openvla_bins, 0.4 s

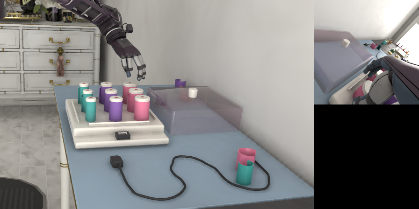R -70 -91 1268, 12 95 30, 61 17 -78, 53, tips 13 7 105, 20 72 105, 5 72 105, -8 34 55, -18 33 50. Base. Camera 418, 7 -95 -30

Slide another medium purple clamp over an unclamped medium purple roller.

167 128 176 128 187 130 167 128 128 128 128 128 128 128 128 128 128 128 128 128 128 128 128 128 128
